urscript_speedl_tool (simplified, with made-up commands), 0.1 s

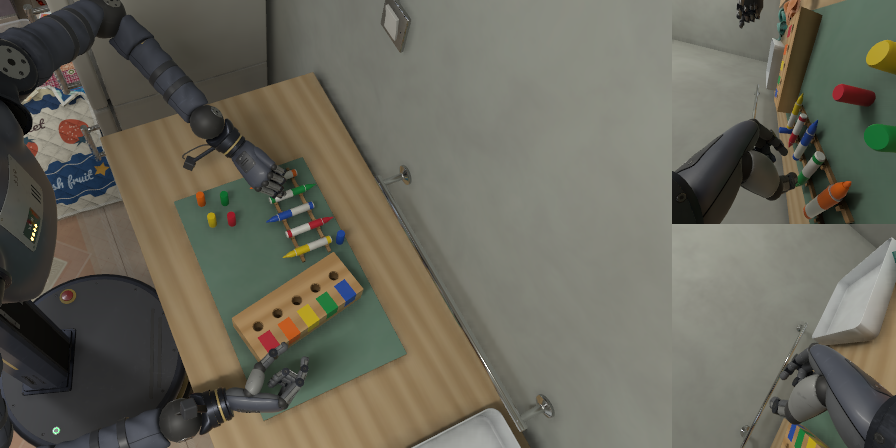R 17 1081 292, 53 -12 84, 85 3 -53, 17, tips 15 24 125, 15 68 126, 6 44 74, -10 40 66, -21 39 60. L -29 1225 735, 62 77 15, -43 18 88, 16, tips 15 -25 124, 15 -69 125, 6 -43 75, -10 -40 67, -22 -39 60. Base. Camera 1302, 8 88 46, 100 -9 0

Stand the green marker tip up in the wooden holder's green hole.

right: speedl(in_tool([0.000, 0.000, 0.000, 0.00, 0.00, 0.00]), a=5)
right: rq_move(211)
right: set_thumb([0.000, 0.000, 0.000])
right: set_index([0.000, 0.000, 0.000])
right: set_middle([0.000, 0.000, 0.000])
right: set_ring([0.000, 0.000, 0.000])
right: set_little([0.000, 0.000, 0.000])
left: speedl(in_tool([0.001, 0.006, 0.004, 0.00, 0.00, 0.00]), a=5)
left: rq_move(213)
left: set_thumb([0.000, 0.000, 0.000])
left: set_index([0.000, 0.000, 0.000])
left: set_middle([0.000, 0.000, 0.000])
left: set_ring([0.000, 0.000, 0.000])
left: set_little([0.000, 0.000, 0.000])
set_base([0.000, 0.000, 0.00])
